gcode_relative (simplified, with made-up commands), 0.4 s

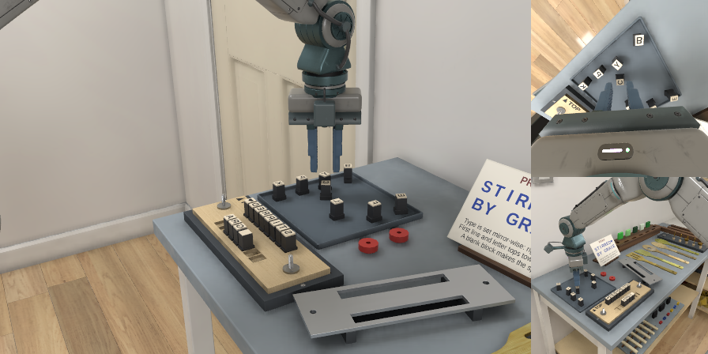R 672 113 66, -1 0 -100, 90 -44 -1, 24. Base. Camera 283 -721 440, 30 87 -39, 94 -34 -5

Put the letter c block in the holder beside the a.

G91 G1 X1.1 Y0.0 Z-17.2
